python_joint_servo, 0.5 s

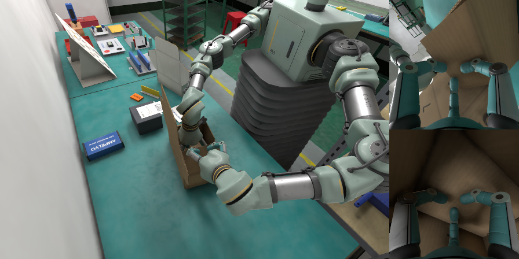R joints 76 -19 -95 43 -128 95 117, 516 165 -2, 1 0 -100, -14 99 0, 26, tips 0 -22 128, 18 10 128, -17 10 129. L joints 78 64 -93 79 -52 79 62, 504 284 141, 4 -86 -50, 0 50 -86, 29, tips 0 22 132, 20 -12 133, -20 -11 133. Torso joints 332. Base. Camera 648 645 655, -21 -66 -72, -96 27 3
right.servo_j([1.321, -0.334, -1.666, 0.754, -2.232, 1.656, 2.050])
right.gripper.move(0.026)
right.move_thumb(0.000, -0.022, 0.128)
right.move_index(0.018, 0.010, 0.128)
right.move_middle(-0.017, 0.010, 0.129)
left.servo_j([1.353, 1.109, -1.617, 1.374, -0.913, 1.381, 1.087])
left.gripper.move(0.029)
left.move_thumb(0.000, 0.022, 0.132)
left.move_index(0.020, -0.012, 0.133)
left.move_middle(-0.020, -0.011, 0.133)
torso.move(0.332)
base.move(0.000, 0.000, 0.000)

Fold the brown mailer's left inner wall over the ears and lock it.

right.servo_j([1.303, -0.338, -1.669, 0.735, -2.233, 1.643, 2.044])
right.gripper.move(0.035)
right.move_thumb(0.000, -0.025, 0.132)
right.move_index(0.022, 0.013, 0.132)
right.move_middle(-0.022, 0.012, 0.132)
left.servo_j([1.272, 1.079, -1.633, 1.236, -0.929, 1.430, 0.939])
left.gripper.move(0.030)
left.move_thumb(0.000, 0.024, 0.133)
left.move_middle(-0.020, -0.011, 0.132)
